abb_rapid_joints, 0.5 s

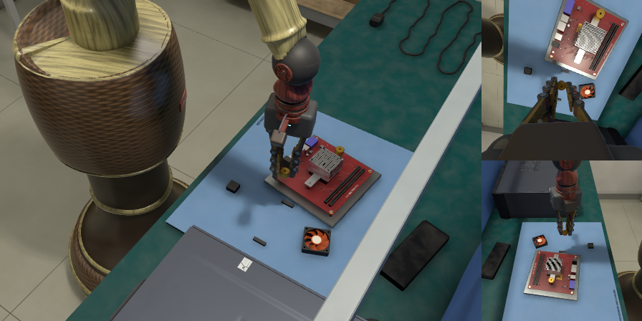R joints 28 17 35 97 -1 30 -110, 488 -244 147, 0 -1 -100, 99 -13 0, 18. Torso joints 264. Camera 521 -964 997, -11 64 -76, 99 17 0
MoveAbsJ [27.9,17.4,34.9,97.4,-0.9,30.0,-109.6], vmax, fine, tool0;
g_MoveTo 18.2;
Set_torso [264.4];

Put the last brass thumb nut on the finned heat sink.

MoveAbsJ [22.3,20.6,33.7,93.2,-0.1,31.9,-157.9], vmax, fine, tool0;
g_MoveTo 0.3;
